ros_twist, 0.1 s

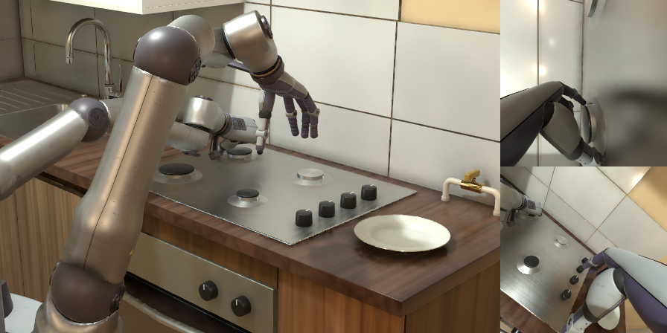R 538 -185 197, 0 0 -100, 100 0 0, 106, tips 16 -12 136, 28 115 137, 6 116 138, -18 116 134. L 859 203 18, 47 57 -67, -82 56 -10, 59, tips 15 4 137, 27 -106 138, 6 -37 98, -11 -30 88. Camera -714 -1162 654, 73 61 -31, 65 -76 0

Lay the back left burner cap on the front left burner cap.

right_twist: {linear: {x: 0.000, y: 0.000, z: 0.000}, angular: {x: 0.00, y: 0.00, z: 0.00}}
right_gripper: {position: 0.106}
right_thumb: {thumb_x: 0.000, thumb_y: 0.000, thumb_z: 0.000}
right_index: {index_x: 0.000, index_y: 0.000, index_z: 0.000}
right_middle: {middle_x: 0.000, middle_y: 0.000, middle_z: 0.000}
right_ring: {ring_x: 0.000, ring_y: 0.000, ring_z: 0.000}
left_twist: {linear: {x: 0.000, y: 0.000, z: 0.000}, angular: {x: 0.00, y: 0.00, z: 0.00}}
left_gripper: {position: 0.058}
left_thumb: {thumb_x: 0.018, thumb_y: -0.004, thumb_z: 0.003}
left_index: {index_x: 0.000, index_y: 0.000, index_z: 0.000}
left_middle: {middle_x: 0.000, middle_y: 0.000, middle_z: 0.000}
left_ring: {ring_x: 0.000, ring_y: 0.000, ring_z: 0.000}
